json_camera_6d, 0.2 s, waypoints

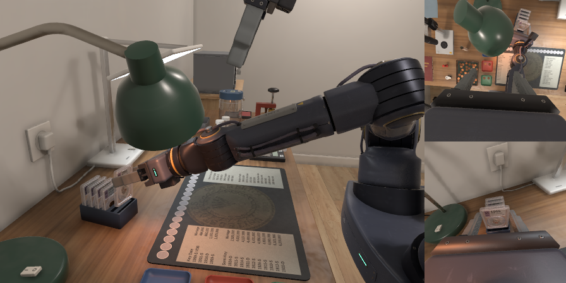R -187 77 671, -89 28 36, 31 -21 93, 63. L 37 -122 432, -34 89 31, 13 -28 95, 84. Camera 415, 3 -94 -33
{"right": {"position": [-0.187, 0.077, 0.671], "rotation": [-0.337, -0.936, -0.102, 0.312, -0.213, 0.926], "gripper": 0.063}, "left": {"position": [0.037, -0.122, 0.432], "rotation": [-0.930, -0.368, 0.021, 0.133, -0.283, 0.950], "gripper": 0.084}}

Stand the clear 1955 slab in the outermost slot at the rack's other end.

{"right": {"position": [-0.187, 0.082, 0.674], "rotation": [-0.334, -0.938, -0.096, 0.311, -0.206, 0.928], "gripper": 0.056}, "left": {"position": [0.038, -0.122, 0.431], "rotation": [-0.930, -0.368, 0.021, 0.133, -0.282, 0.950], "gripper": 0.084}}
